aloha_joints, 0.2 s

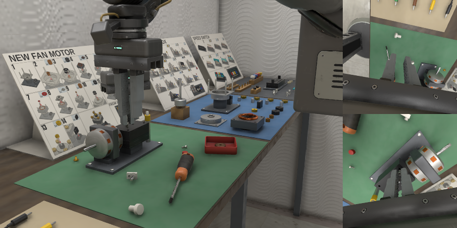R joints 110 -16 -127 74 -53 29 -145, 535 59 107, 0 0 -100, 53 85 0, 8. L joints 125 39 -116 137 -69 16 -89, 390 256 195, 0 0 -100, 100 -7 0, 18. Torso joints 748. Base. Camera 57 739 345, 45 -85 -26, -89 -46 -1
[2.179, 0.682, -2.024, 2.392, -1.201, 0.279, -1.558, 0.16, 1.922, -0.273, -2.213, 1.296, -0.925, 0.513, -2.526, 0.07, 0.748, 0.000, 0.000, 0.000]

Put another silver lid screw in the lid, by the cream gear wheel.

[2.179, 0.683, -2.024, 2.391, -1.201, 0.280, -1.559, 0.16, 1.912, -0.275, -2.217, 1.293, -0.922, 0.507, -2.524, 0.00, 0.748, 0.000, 0.000, 0.000]
